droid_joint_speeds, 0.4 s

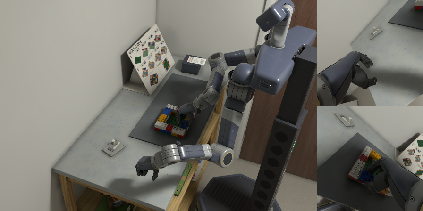R joints -22 65 -90 84 29 -91 98, 343 196 62, -1 2 -100, 98 17 -1, 26, tips 14 25 125, 23 66 126, 7 66 125, -10 43 56, -22 41 51. L joints 94 36 -26 81 49 -95 -58, 287 601 79, 0 1 -100, -100 0 0, 39, tips 15 -19 124, 24 -73 125, 7 -73 125, -10 -40 66, -21 -39 59. Torso joints 603. Base. Camera -300 1441 1269, 43 -66 -62, -83 -56 3

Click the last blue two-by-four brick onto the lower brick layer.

[-0.01, -0.02, -0.01, -0.04, -0.02, 0.04, 0.00, 0.89, 0.000, 0.000, 0.000, 0.000, 0.000, 0.000, 0.000, 0.000, 0.000, 0.000, 0.000, 0.000, 0.000, 0.000, 0.000, 0.00, 0.00, 0.00, -0.01, 0.00, 0.00, 0.00, 0.59, 0.000, 0.000, 0.000, 0.000, 0.000, 0.000, 0.000, 0.000, 0.000, 0.000, 0.000, 0.000, 0.000, 0.000, 0.000, 0.000, 0.000, 0.000, 0.000]
